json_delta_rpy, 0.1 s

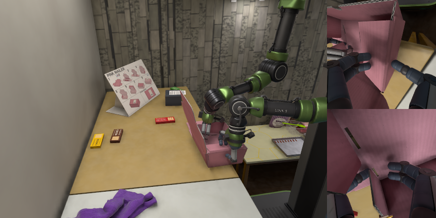R 499 -166 11, 23 12 -97, 24 96 17, 32, tips 0 -29 131, 12 21 131, -12 20 130. L 463 30 63, 7 -47 -88, 2 88 -47, 40, tips 0 29 129, 12 -28 131, -12 -29 131. Base. Camera 809 766 643, -11 -90 -43, -99 14 -4

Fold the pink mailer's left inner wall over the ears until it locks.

{"right": {"position": {"x": -1.7, "y": -3.3, "z": 3.9}, "rotation": {"roll": 0.2, "pitch": 0.8, "yaw": 2.6}, "grip": 0.26, "thumb": {"thumb_x": 0.0, "thumb_y": 2.0, "thumb_z": 0.3}}, "left": {"grip": 0.31, "index": {"index_x": 0.0, "index_y": 1.0, "index_z": -0.7}}}
